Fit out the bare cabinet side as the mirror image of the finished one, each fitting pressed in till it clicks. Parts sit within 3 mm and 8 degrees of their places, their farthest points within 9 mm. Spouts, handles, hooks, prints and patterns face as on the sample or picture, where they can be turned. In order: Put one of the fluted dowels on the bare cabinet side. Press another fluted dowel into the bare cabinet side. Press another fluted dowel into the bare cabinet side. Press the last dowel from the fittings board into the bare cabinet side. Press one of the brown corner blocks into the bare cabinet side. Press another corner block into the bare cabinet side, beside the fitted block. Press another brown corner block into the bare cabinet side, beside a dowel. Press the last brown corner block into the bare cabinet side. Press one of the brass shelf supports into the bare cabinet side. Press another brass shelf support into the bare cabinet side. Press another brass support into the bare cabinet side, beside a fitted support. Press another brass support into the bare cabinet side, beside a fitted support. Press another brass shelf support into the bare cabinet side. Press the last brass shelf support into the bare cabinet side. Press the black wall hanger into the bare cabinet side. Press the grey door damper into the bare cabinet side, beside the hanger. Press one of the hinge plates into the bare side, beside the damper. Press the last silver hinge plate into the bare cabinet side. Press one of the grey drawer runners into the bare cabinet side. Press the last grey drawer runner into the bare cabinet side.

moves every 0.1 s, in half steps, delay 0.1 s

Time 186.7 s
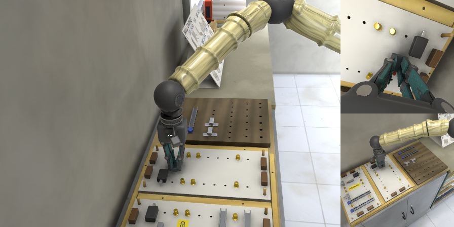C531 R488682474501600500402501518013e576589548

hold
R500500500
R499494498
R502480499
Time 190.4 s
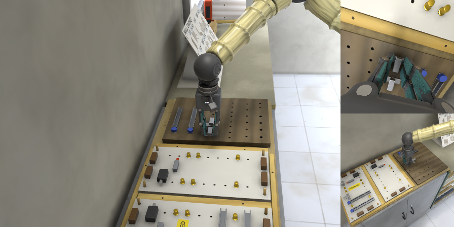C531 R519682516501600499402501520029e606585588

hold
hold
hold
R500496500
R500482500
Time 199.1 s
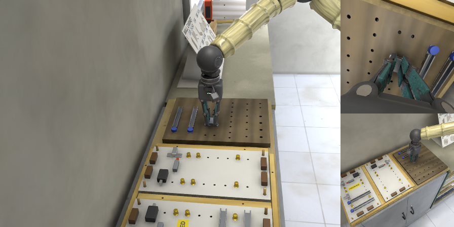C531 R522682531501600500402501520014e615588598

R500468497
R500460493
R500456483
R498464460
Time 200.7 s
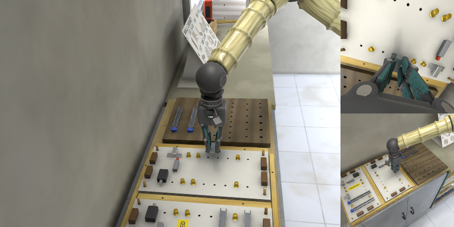C531 R518677485501600500402501518014e594579569

R500502500
hold
hold
R501504502
R501506502
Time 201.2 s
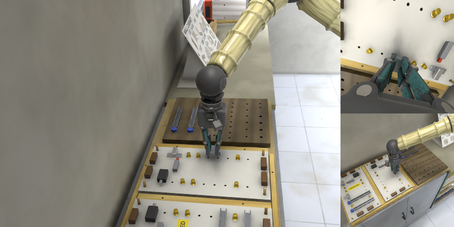C531 R518678484501600500402501518014e593579568

R500508500
R500508500
R500508500
R500508500
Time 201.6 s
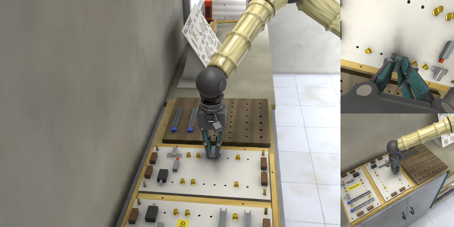C531 R518680485501600500402501518014e593580568

R502516499
R502522499e491514502
R499526498
R500536500
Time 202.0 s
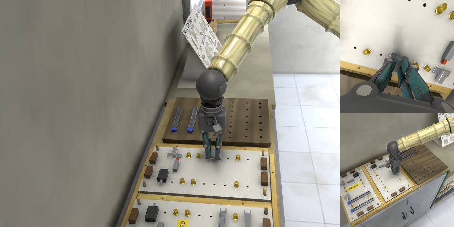C531 R518682485501600500402501518014e592581569

R500540500
hold
R500526500
R500512500
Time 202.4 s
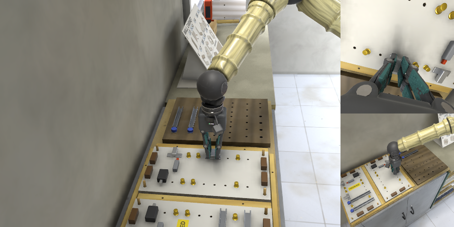C531 R518682485500600500402500519014e592581569

R500502500
R500494500
R500492500
hold
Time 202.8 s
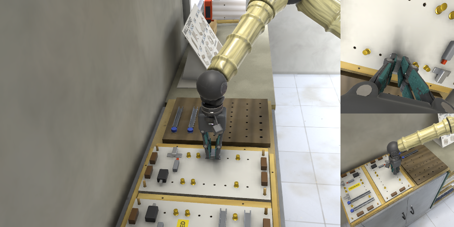C531 R518682485500600500402500519014e593580568

hold
R500492500499498498510
R500494500499498498508
hold
R502500499
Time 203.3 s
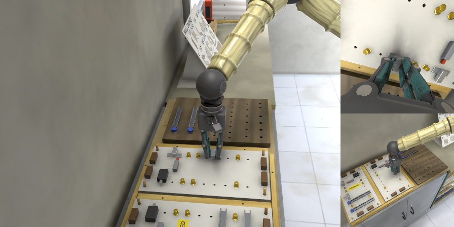C531 R518681485501600500402501518023e593580569

R500494497
R502480499e502498503
R500470503e508496507
R497466510e512492506
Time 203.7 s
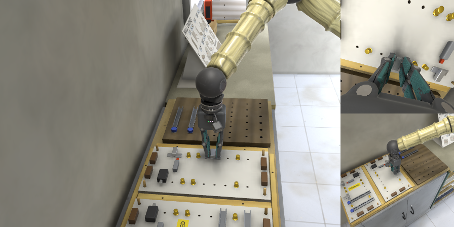C531 R518679485501600499402501518023e593580569

R495470524500500500508e515494514
R489476543e519500526
R483486567e520508537
R478494588e524516547
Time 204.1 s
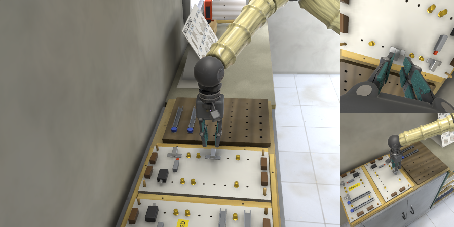C531 R517673490501600499402501518031e597579572

R475498598e527520550
R475500601e524522547
R475500598e524520542
R475502598e521522539
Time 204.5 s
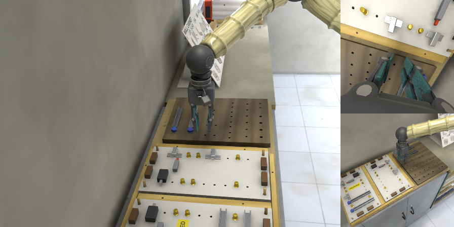C531 R512672511501600499402501518031e602583583

R476504592e519522536
R479506580e516518528
R485510563e510516520
R489512546e505514514
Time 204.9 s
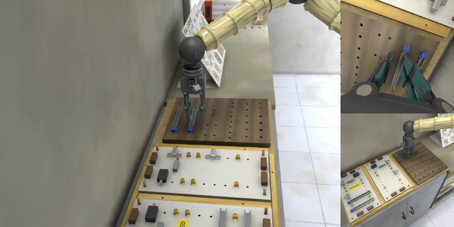C531 R507673531501600499402501518031e607588591

R493512528e502510509
R497510512e500506503
R500508503e498504501
hold
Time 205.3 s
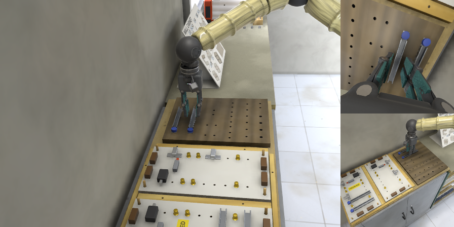C531 R505676538501600499402501518031e608590594

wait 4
R500498497
hold
hold
hold
R502510499
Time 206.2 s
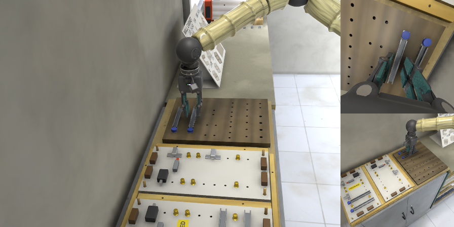C531 R505676538501600499402501518031e608590594

R502520499
R500524500502502499500
R499524498
R500518497500500500500
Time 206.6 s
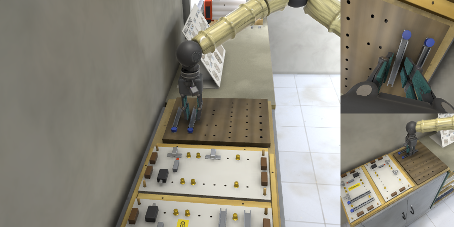C531 R505680538501600500402501518031e607591593

R502510499
R500504500
R500502500500500500469
hold
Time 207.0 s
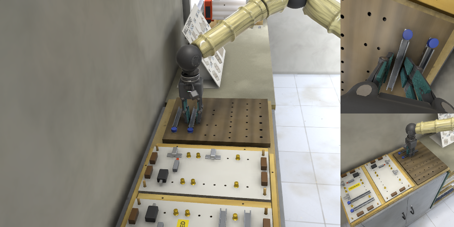C531 R505683538501600500402501518031e606592593

hold
hold
R499496498
R500482497
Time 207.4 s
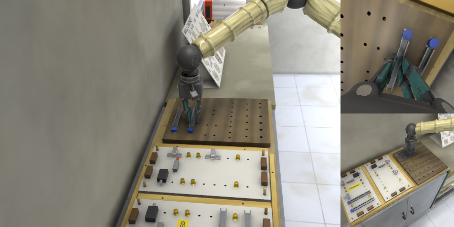C531 R505683538501600499402501518016e606592593

R502466499e507494502
R504458495500504500500
R504458489500512500500
R507466475500528500500
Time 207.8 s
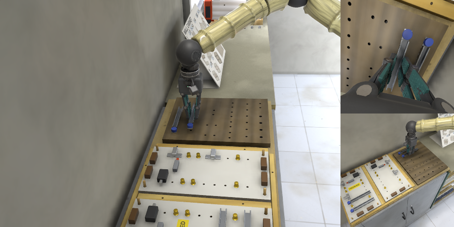C531 R505677538501600499402501519016e607590593

R510474460500546500500
R517486445500564500500e497466472
R520492436500578500500e495464466
R521498430500582500500e492460459
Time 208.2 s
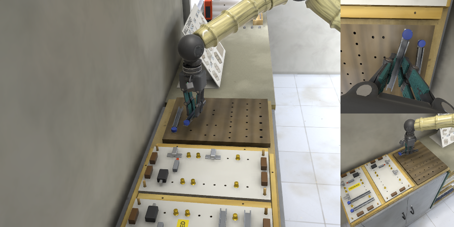C531 R507671530501600499414501551016e608583589

R521498430500582500500e493456453
R521498430499584498500e493454450
R520498433497584500500e495452446
R520498433498582501500e496450441
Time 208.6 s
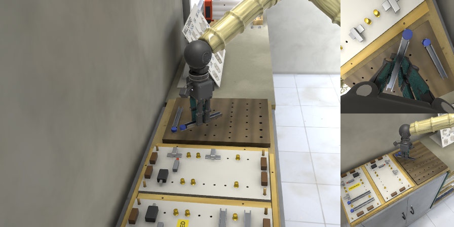C531 R512671515501600499461501592016e606574578

R522498432500582500500e497450435
R521498430500584500500e497450428
R519498431500584500500e499448424
R522500432499582498500e499450418
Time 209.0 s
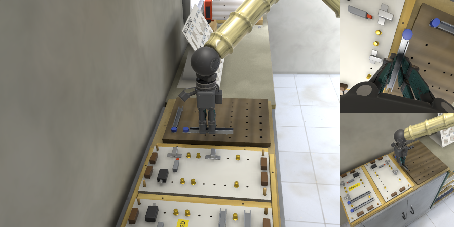C531 R516671500500600499523501597016e605563564

R522498432500582500500e505450412
R522498432500584500500e507452408
R522498432500584500500e510454403
R520502433500582500500e510458398
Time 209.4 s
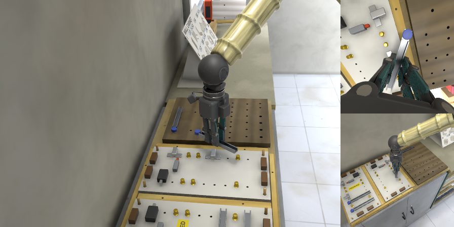C531 R521671485500600500576500565016e605551544

R520504433500582500500e511464397
R518508440500574500500
R515514449500562500500
R511522464500546500500
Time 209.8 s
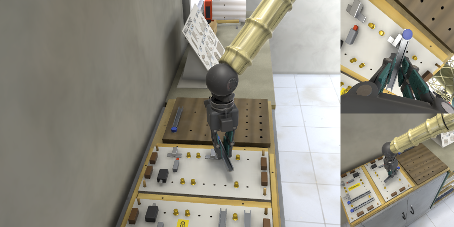C531 R525672471501600500600499509016e608543521

R507524475500530500500
R505524486498516501500e492504479
R502520493498508501500e492506493
R502510499e496504498
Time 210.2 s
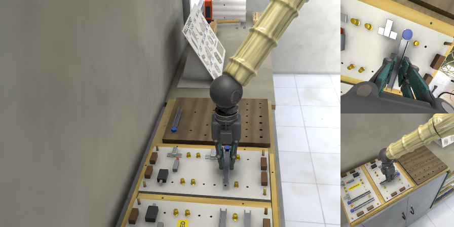C531 R527677465501600500599499484016e607543510

Re497502500
hold
hold
hold
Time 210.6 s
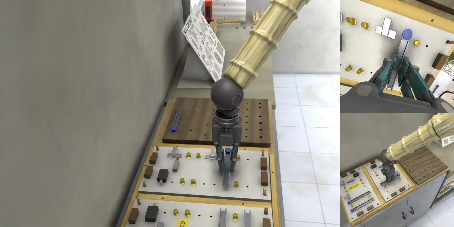C531 R527679465500600500598499482016e606543510

hold
hold
R500500500
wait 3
R500502500
R498506501502502499500
R498508501
R500508500
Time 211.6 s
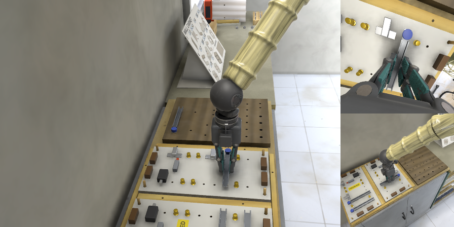C531 R526680465501600500598499481016e606543510

R500508500
R500510500
R500516500
R500522500
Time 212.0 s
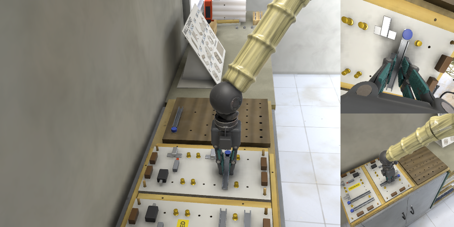C531 R526682465501600501598499481016e605544509

R500526500
R500534500e482516496
R500538500
hold
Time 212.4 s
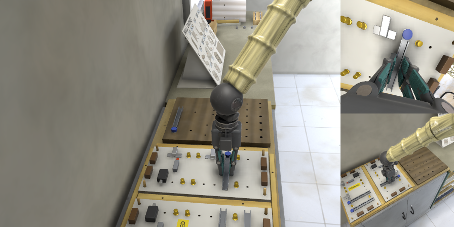C531 R526683465500600500598500481016e604545509

R500526500
R500512500
R500502500
R500494500
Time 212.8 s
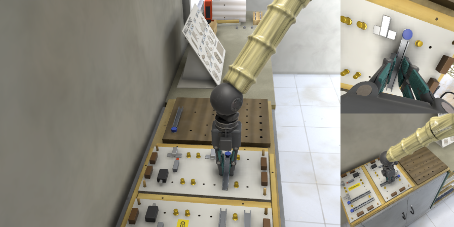C531 R526683465500600500598500481016e604545509

R500492500
hold
hold
hold
R500494500502500499510
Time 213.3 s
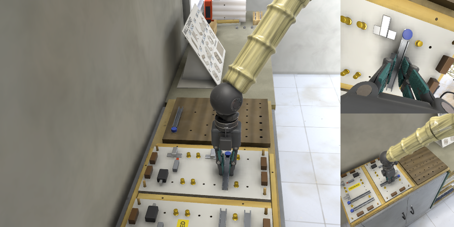C531 R526683465501600500598499481016e605545509

R500494500502500499509
hold
R502502499500500500500
R502496499
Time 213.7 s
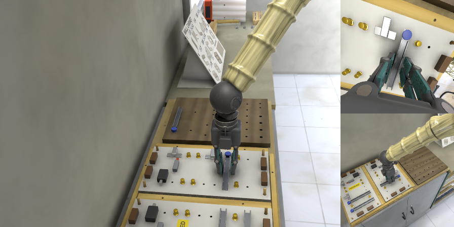C531 R526682465501600501598499481026e605544509

R500482500
R500470503
R498466507e515490517
R491466519500500500505e511494524
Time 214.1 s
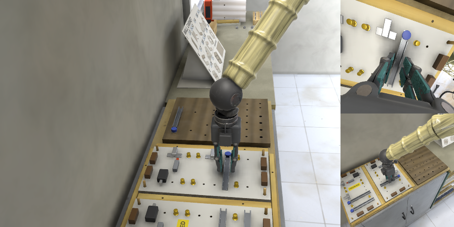C531 R526678465501600500598499481026e607543510

R481474541e505498534
R470482564e498504544
R460492584e492512553
R454496596e488518558
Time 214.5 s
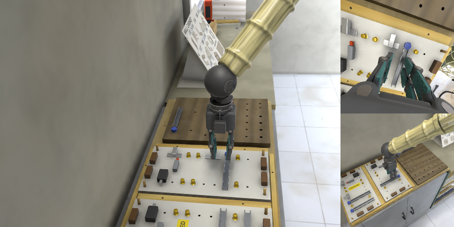C531 R522672474501600500598499481031e608542517

R452498600e486522558
R452500600e484524556
R452500600e485526553
R452500600e486526552
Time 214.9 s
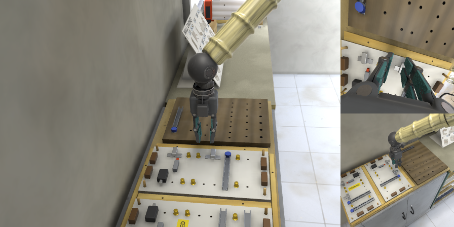C531 R512672495501600500598499481031e605547530

R454500599e485528551
R452500597e486530548
R454502599e483532545
R454504596e482534543
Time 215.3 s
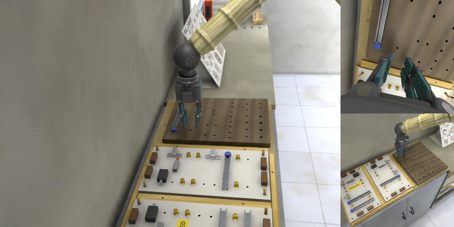C531 R501672518501600500598499481031e602553542

R460506584e482532536
R468510568e485530526
R476510548503500500500e487524519
R484512529e488518511
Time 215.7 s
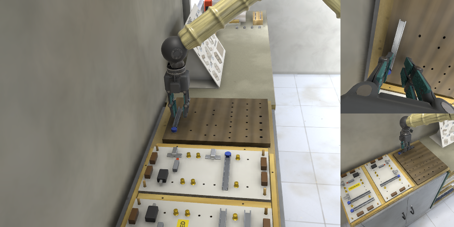C531 R493674537501600499598499481031e599561551

R492512513e494508505
R499510506e496504501
hold
hold
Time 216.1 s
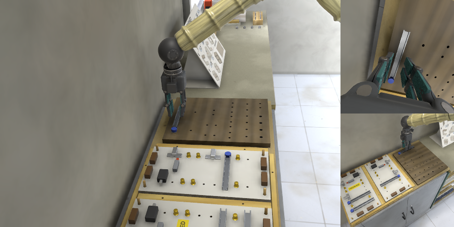C531 R490676541501600500598499481031e597564553

R499498498
hold
R500504497
R500514497
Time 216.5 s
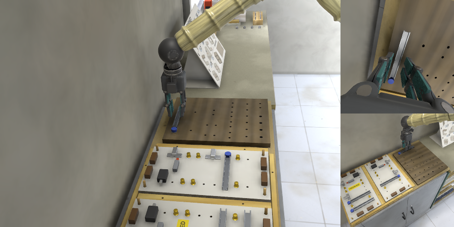C531 R490676541501600501598499481031e597564553

R500522497498500501500
R499524498
R500520500
R502514499
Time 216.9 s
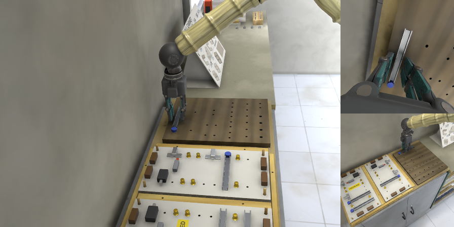C531 R490681541501600500598499481031e595565553

R502508499
hold
R500502500500498500469
hold
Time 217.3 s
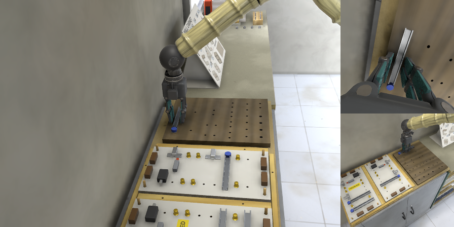C531 R490683541501600500598499482030e595566553

hold
hold
R500492497
R502478499
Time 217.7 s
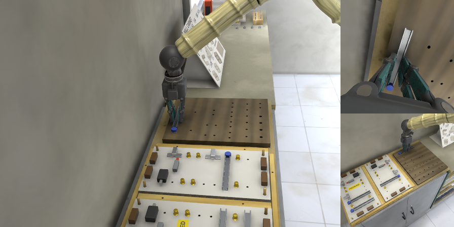C531 R490683541501600500598499482016e595566553

R503462498
R505454494500494500500e517486503
R508456484500484500500e518486507
R519470471502466499500e519486509
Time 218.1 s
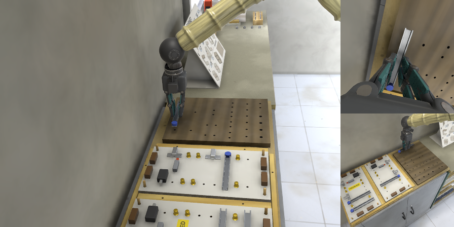C531 R491675540500600500599500486016e597563553

R530480456502448499500e519486513
R541488438500432500500e521488519
R547494428499422498500e521492522
R548498427500418497500e517498523
